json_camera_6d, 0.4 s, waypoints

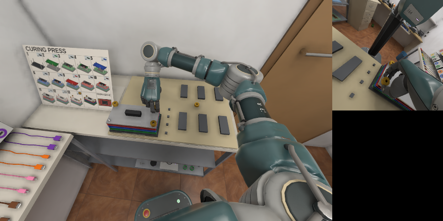R -44 -18 584, 0 59 80, -7 80 -59, 23, tips 15 27 125, 24 65 126, 6 65 125, -10 40 66, -21 39 59. Base. Head -17 53. Camera 569, 0 -59 -80
{"arm": {"position": [-0.044, -0.018, 0.584], "rotation": [0.998, 0.058, -0.038, -0.070, 0.802, -0.593], "gripper": 0.023, "thumb": [0.015, 0.027, 0.125], "index": [0.024, 0.065, 0.126], "middle": [0.006, 0.065, 0.125], "ring": [-0.010, 0.040, 0.066], "little": [-0.021, 0.039, 0.059]}, "base": [0.000, 0.000, 0.000], "head": [-0.299, 0.931]}

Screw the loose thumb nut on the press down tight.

{"arm": {"position": [-0.043, -0.019, 0.584], "rotation": [0.972, -0.192, 0.134, 0.234, 0.783, -0.577], "gripper": 0.005, "thumb": [0.016, 0.038, 0.122], "index": [0.023, 0.060, 0.124], "middle": [0.006, 0.060, 0.124], "ring": [-0.010, 0.040, 0.063], "little": [-0.020, 0.039, 0.056]}, "base": [0.000, 0.000, 0.000], "head": [-0.297, 0.931]}
